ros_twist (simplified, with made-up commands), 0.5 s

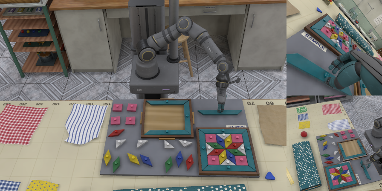R 365 402 51, 0 0 -100, 97 -23 0, 18, tips 13 24 104, 20 55 106, 6 54 106. Base. Camera 1477 152 1270, -70 -9 -71, -6 100 -7

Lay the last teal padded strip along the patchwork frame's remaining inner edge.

twist: {linear: {x: 0.001, y: -0.002, z: -0.031}, angular: {x: 0.00, y: 0.00, z: 0.00}}
gripper: {position: 0.018}
thumb: {thumb_x: 0.000, thumb_y: 0.000, thumb_z: 0.000}
index: {index_x: 0.000, index_y: 0.000, index_z: 0.000}
middle: {middle_x: 0.000, middle_y: 0.000, middle_z: 0.000}
cmd_vel: {linear: {x: 0.000, y: 0.000}, angular: {z: 0.000}}
